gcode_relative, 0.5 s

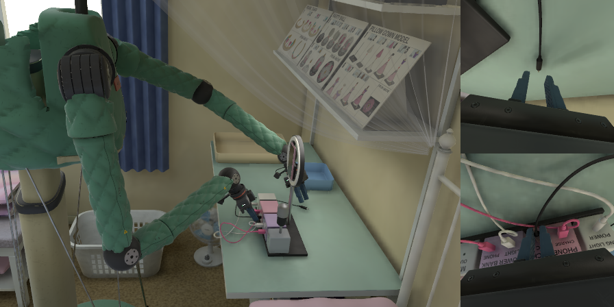R 672 -50 47, 55 -7 -83, 13 99 0, 11. L 928 63 49, 31 -43 -85, 81 58 0, 29. Base. Camera 213 -1445 959, 22 89 -40, 98 -22 5

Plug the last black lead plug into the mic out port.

T1 G91 G1 X0.0 Y0.0 Z0.0 A0.0 B0.0 C0.0 S0.0
T2 G91 G1 X1.2 Y-2.6 Z-29.7 A-0.2 B-0.2 C6.8 S28.7
